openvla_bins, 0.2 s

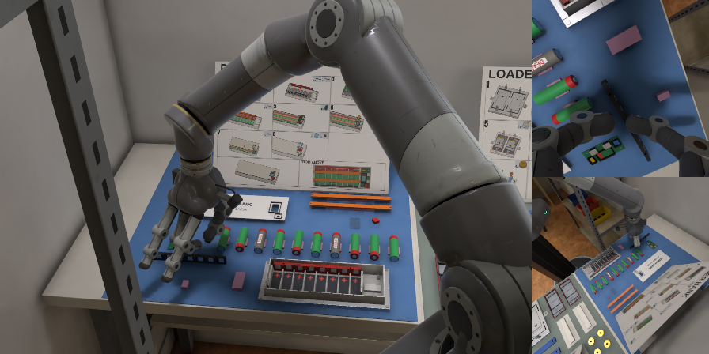R -128 134 1232, 1 85 52, -63 41 -66, 12, tips 0 -19 158, 30 124 157, 0 17 160, -30 125 157. Base. Camera 860, -5 -82 -57

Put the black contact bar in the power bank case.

103 126 133 127 75 90 20 128 128 128 128 128 128 128 128 128 128 128 128 128 128 128
